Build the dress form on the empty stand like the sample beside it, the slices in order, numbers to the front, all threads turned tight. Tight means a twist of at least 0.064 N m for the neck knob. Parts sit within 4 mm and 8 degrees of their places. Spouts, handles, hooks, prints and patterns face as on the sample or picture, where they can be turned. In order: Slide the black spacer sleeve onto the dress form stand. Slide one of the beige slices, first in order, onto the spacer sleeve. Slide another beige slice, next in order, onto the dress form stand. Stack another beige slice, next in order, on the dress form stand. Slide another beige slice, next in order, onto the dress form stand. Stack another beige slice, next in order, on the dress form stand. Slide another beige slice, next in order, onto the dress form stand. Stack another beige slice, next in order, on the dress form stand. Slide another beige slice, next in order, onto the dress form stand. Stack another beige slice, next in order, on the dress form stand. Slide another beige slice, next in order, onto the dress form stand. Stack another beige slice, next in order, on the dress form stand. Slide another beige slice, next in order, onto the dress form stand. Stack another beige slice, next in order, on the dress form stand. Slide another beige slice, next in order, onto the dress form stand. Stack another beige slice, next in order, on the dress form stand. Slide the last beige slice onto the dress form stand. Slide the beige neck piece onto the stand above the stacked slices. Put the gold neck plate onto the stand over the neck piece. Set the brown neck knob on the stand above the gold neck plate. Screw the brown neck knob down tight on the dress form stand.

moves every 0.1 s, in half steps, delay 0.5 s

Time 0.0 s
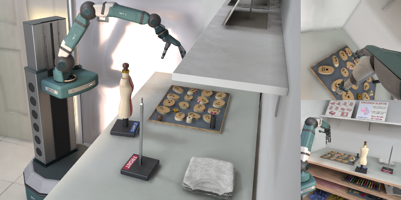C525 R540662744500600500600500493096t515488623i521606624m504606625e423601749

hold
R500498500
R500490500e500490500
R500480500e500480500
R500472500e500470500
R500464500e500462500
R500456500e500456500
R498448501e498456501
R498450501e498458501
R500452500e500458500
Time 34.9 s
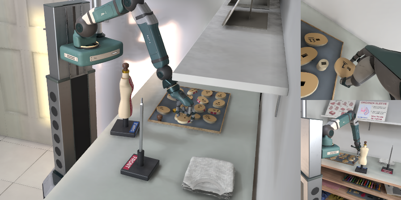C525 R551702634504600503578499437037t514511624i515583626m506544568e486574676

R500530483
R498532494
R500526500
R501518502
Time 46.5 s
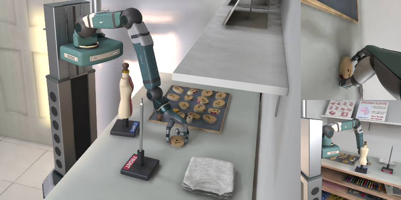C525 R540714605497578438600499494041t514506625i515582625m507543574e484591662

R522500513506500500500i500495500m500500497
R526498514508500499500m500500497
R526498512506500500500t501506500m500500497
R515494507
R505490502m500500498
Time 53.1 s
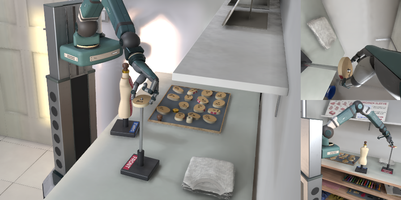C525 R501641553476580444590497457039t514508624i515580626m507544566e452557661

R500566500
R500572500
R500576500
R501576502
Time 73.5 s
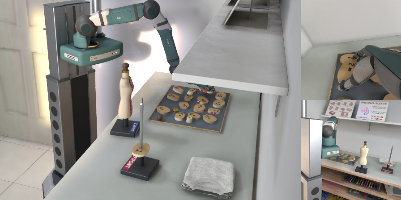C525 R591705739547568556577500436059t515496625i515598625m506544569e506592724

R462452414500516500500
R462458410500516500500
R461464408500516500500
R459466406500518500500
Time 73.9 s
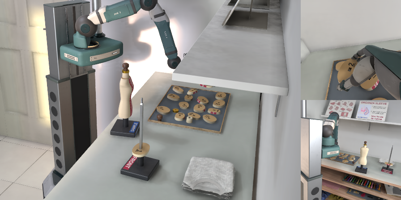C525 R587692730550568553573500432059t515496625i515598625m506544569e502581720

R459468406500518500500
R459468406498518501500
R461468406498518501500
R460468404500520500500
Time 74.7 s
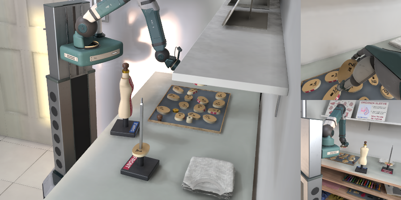C525 R570675692562569539554500416059t515496625i515598625m506544569e489561703

R458468405500520500500
R460466404498520501500
R458468405498520501500
R457468403498520501500
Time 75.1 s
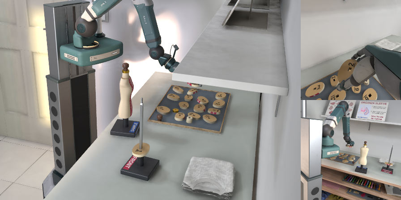C525 R562668671566569530541500409059t515496625i515598625m506544569e481555696

R457468403499520503500
R458468405501520502500
R458466405500520500500
R458466405498518501500
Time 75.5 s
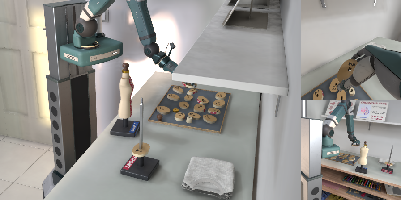C525 R552660649570569518525500403059t515496625i515598625m506544569e470549689

R458468405498518501500
R458468405498518501500
R456468405500518500500
R456468405501518502500
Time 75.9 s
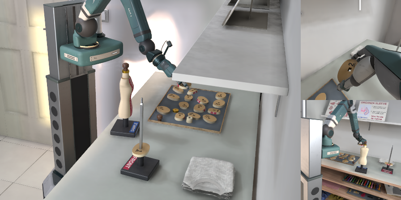C525 R545654631571570509513500401059t515496625i515598625m506544569e465547686

R456468405499516503500
R457468403498516501500
R457468403500516500500
R456468405500516500500
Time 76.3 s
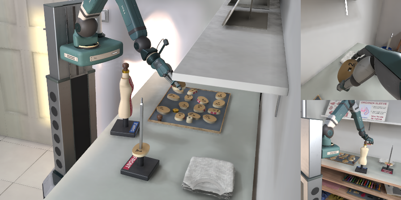C525 R536646608572570498498500400059t515496625i515598625m506544569e457545681

R456470405498514501500t500504500i501494501
R456472403498514501500
R456476403500514500500
R456478403500514500500
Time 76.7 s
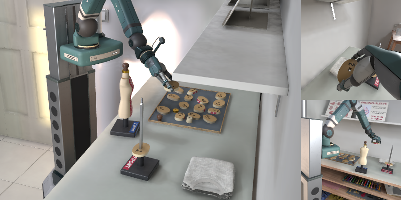C525 R528641591571570491488500401059t515496625i515598625m506544569e454546677

R457482407500512500500t500505501
R459490419498510501500
R464496432498510501500
R474498452
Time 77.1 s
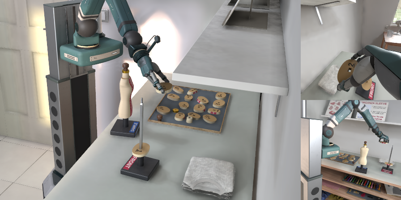C525 R519634570569571484477499403058t515497624i515596625m506544569e451549671

R484500470499504498500
R490502485
R493500494500502500500
hold
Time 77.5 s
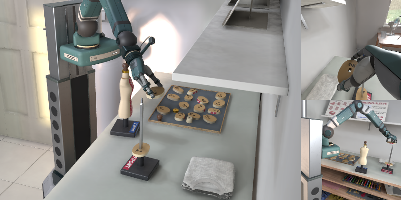C525 R510631550567571477468500405058t515497624i516597625m506544569e449556661

hold
R490500508501500502500
R480500516502498506500
R472498523503498509500
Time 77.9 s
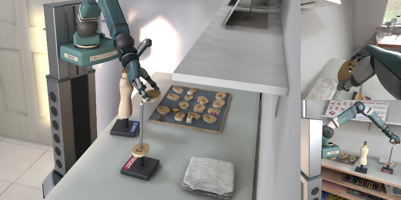C525 R508632546567571476466500406058t515497624i516597625m506544569e449558659

R469498526506498511500
R474504522
R482510515501500504500t501505501i499494501
R492514507
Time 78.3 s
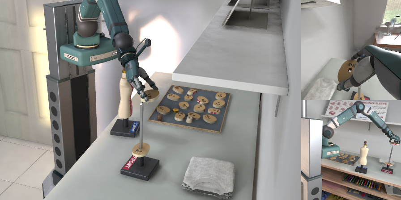C525 R507632547566571476466500406058t515497624i516597625m506544569e449557660

R498516501
R500516500
R500514500
hold
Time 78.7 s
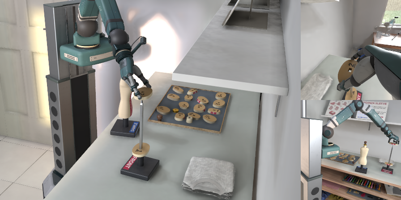C525 R501632552562576479467500405059t515497624i516597625m506544569e446553663

hold
R500500500
hold
R500502500
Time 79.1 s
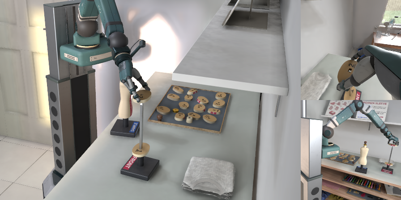C525 R500636552562576479468500405058t516497625i514596625m506544569e446554662

R500506500498498501500
R502512499497498503500
R502518499
R500520500t499505501i501495501
R500520500498500501500
R500520500
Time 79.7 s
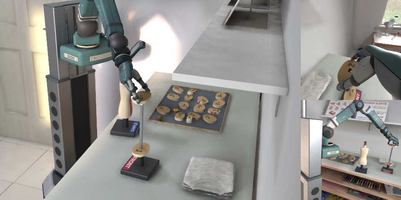C525 R500636552562576479468500405058t516497625i514596625m506544569e446554662

R500524500500500500500
R500528500
R500540500
R500552500
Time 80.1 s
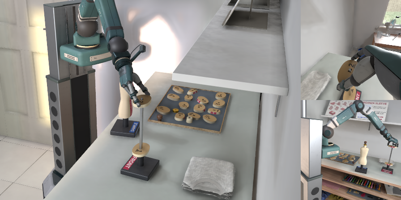C525 R500640552561576479469499405058t515497625i515596625m506544569e447555661

R500564500
R500570500
R500574500
R500574500
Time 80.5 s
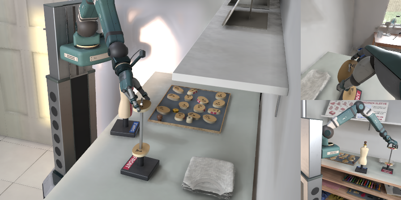C525 R500647552561576479469498405059t516496625i516597626m506544569e448558658

R500574500
R500574500
R500572500
R500566500
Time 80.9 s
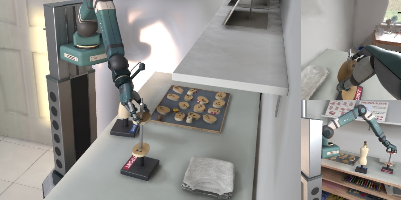C525 R500659552561576479469498405059t516496625i516597626m506544569e449564654

R500556500
R500544500
R498530501
R498522501
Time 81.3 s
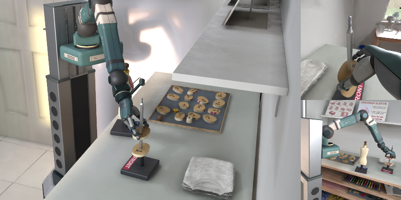C525 R500675552561576479469498405059t516496625i515597626m506544569e452573649

R500514500
R500510500t499504500i500496500
Rt500501500i500499500
R500502500t500499500i500501500
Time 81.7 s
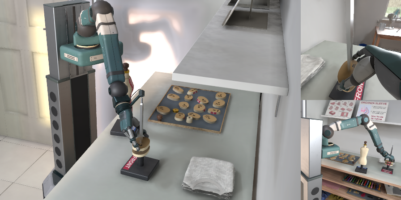C525 R500687552561576479469498405059t516496625i516597626m506544569e453582644

Rt500496500i500504500
Rt500494499i500506499
Ri500506499m500500503
Rm500500504
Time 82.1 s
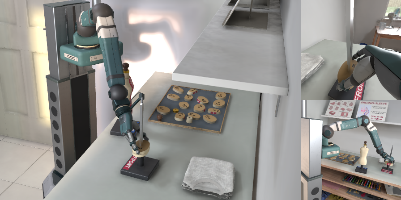C525 R500689552561576479469498405058t516497625i516595625m506544569e454584644

Rm500500504
Rt500499500m500500503
hold
hold
hold
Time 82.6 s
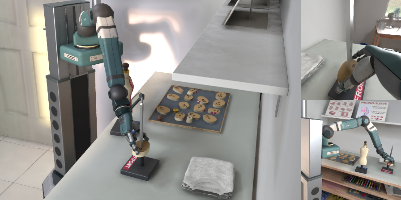C525 R500689552561576479469498405068t516491624i516604624m506544570e454584644

R491488503t500508501i500495501
R479478508500502500500t500514501i500488501
R469474514500504500500t499513500i499486500
R463474520500504500500t499510500i499488500
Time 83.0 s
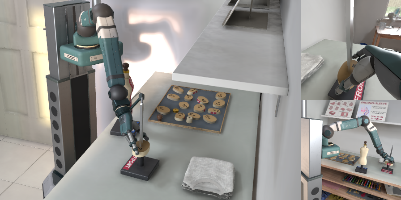C525 R500689552561576479469498405069t516489624i516604624m506544574e454584644

R471472532t500511500i500488500
R488468543t500503500i500498500
R508460561503496501500t500505500i500496500m500500498
R523452575506490504500t500503500i500495500m500500501
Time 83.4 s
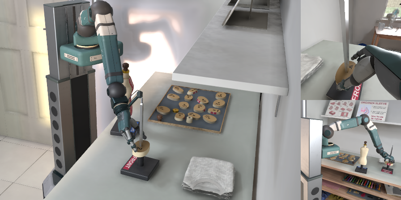C525 R496686554561576477467498406051t516502625i515592625m506544574e452580645

R536448579513484512500i500495500m500500501
R544450578521478522500t500503500i500495500
R551458573526472529500t500503500
R551470568526468531500t500503500
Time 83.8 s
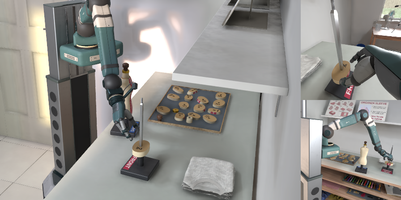C525 R493678563561576478467498405040t515509625i515584625m506544574e450569650

R551478562522466530500t500500499
R551486556519464529500t500503500i500495500m500500498
R549492550517462530500t500500499i500499500m501500500
R547496546515460529500t500502500i500501500m500500501
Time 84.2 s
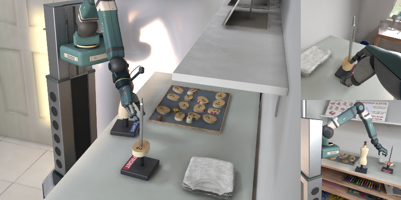C525 R499670578554584493479505402033t515513625i515578625m506544574e451559659

R545500545512458526500m500500501
R542502544509456524500
R541504540506456521500
R540504538505456519500
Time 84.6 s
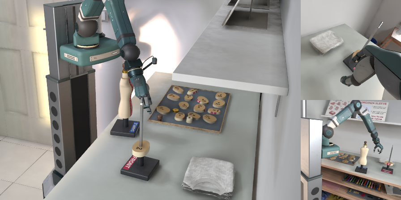C525 R509666591532593518501519402029t515515624i515575625m506544573e454554666

R538506539503454518500
R538506539501452515500
R536508540499454513500
R538510544500456511500
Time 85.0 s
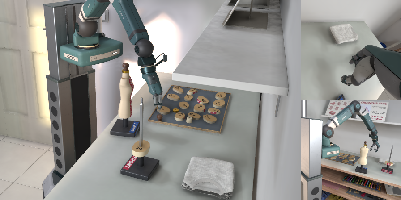C525 R516666601506595532527529408029t515516624i515577625m506544575e459556667

R545512552500466506500
R553516561499476503500
R561522571500482500500
R567526577500482500500
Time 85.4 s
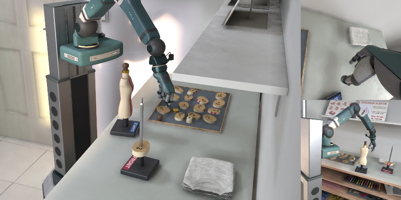C525 R523667609483594531553535423029t515517624i515577625m506544575e465559668

R571526582500480500500
R569526583500480500500
R570526585500480500500
R569526583500480500500
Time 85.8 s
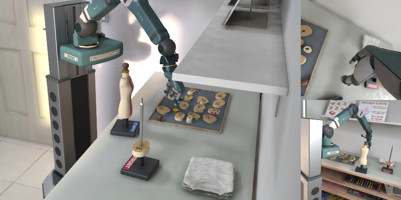C525 R533670620473593525568537437029t515517624i515577625m506544575e471560672

R570526585500480500500
R568526586499482498500
R568524586499482498500
R566524586500482500500
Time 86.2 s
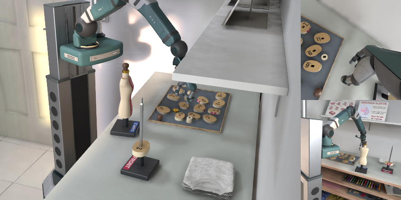C525 R549677639468593521577538449029t515517624i515577625m506544575e482565679

R566524586500482500500
R566524586499482498500
R566522586499482498500
R564522587500482500500
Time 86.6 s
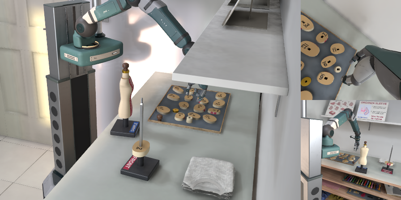C525 R564682657466593516584538461029t515517624i515577625m506544575e490571687

R564524587500482500500
R564526587499484498500
R562530586499486498500
R558536581500486500500
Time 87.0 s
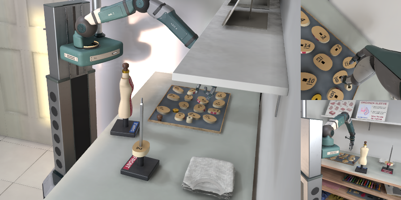C525 R576687673464593512588538472029t515517624i515577625m506544575e497578693

R549542567500488500500
R538542550499492498500
R522536530499496498500
R509528514499498498500
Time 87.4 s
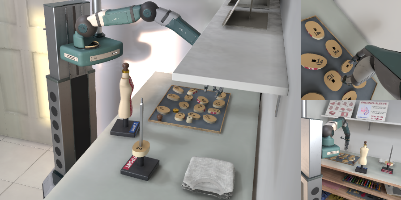C525 R590692691463593507591538483029t515517624i515577625m506544575e504590702

R504516505
hold
R500500500500500500500
hold
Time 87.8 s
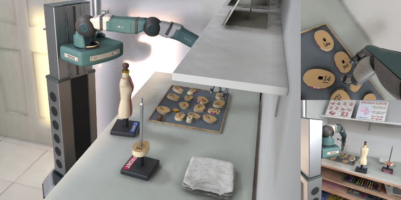C525 R600702704462592504592538491029t515517624i515577625m506544575e509614709

hold
R493500505
R485504512500498500500
R485510512
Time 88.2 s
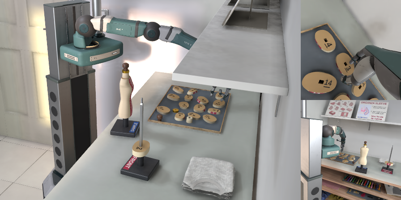C525 R600704705463593504592538491029t515517624i515577625m506544575e509617710

R491516505
R498518501
R500518500
R500510500
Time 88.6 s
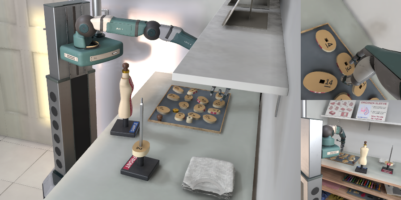C525 R599704705463593504592538491029t515517624i515577625m506544575e509616710

hold
hold
R494502500i500502500
R488502502
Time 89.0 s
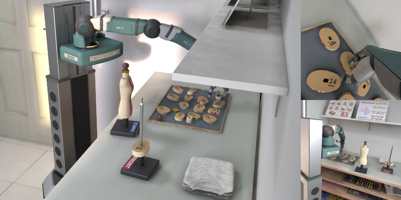C525 R598707707462593503592538492029t515517624i515577625m506544575e509614710

R486502503i500502500
R488500502
R493488503
R496478501t500493500i500507500
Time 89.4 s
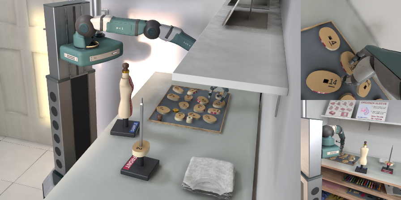C525 R598708707463593503592537492028t515517624i515576625m506544574e509614710

R502478499501504497500t500488500i500512500
R503488497502512495500t500489500i500510500
R502498495505524492500
R502502495508532488500i500501500
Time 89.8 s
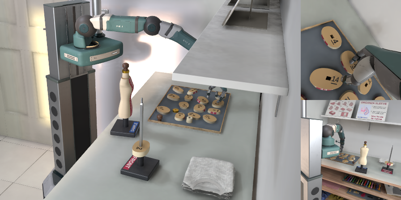C525 R595707707463593503592537492029t515517624i515578625m506544574e509609711

R502502495512538481500
R502504493514542474500
R502506493513538467500
R502506493512534464500
